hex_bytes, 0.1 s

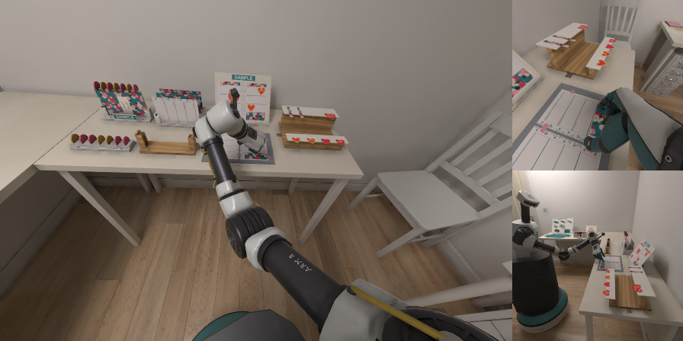R 16 422 556, -13 86 50, 99 12 4, 40, tips 15 9 124, 15 85 125, 7 43 75, -10 40 66, -21 39 59. Base. Head -26 34. Camera 1262, 7 71 70, 100 -9 0

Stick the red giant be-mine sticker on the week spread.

8108027EC7F77F37DBA3E80083E8008027BB800800800800800800800800800800800800800800800
